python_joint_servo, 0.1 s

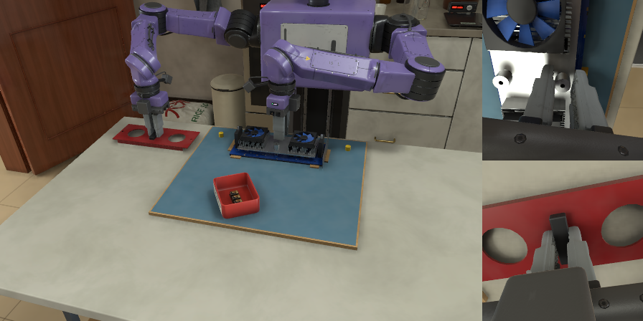R joints 149 80 28 112 -52 -101 58, 435 -408 26, 0 0 -100, -1 -100 0, 15. L joints 85 15 99 102 -51 -121 -150, 408 -37 49, 0 -1 -100, -99 14 0, 21. Torso joints 633. Base. Camera 1385 177 610, -79 -27 -54, -29 95 -5
right.servo_j([2.602, 1.402, 0.484, 1.954, -0.914, -1.759, 1.010])
right.gripper.move(0.015)
left.servo_j([1.485, 0.265, 1.730, 1.783, -0.897, -2.120, -2.619])
left.gripper.move(0.021)
torso.move(0.633)
base.move(0.000, 0.000, 0.000)

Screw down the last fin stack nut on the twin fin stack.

right.servo_j([2.592, 1.401, 0.482, 1.954, -0.925, -1.745, 1.005])
right.gripper.move(0.000)
left.servo_j([1.521, 0.271, 1.685, 1.785, -0.908, -2.057, -2.341])
torso.move(0.637)
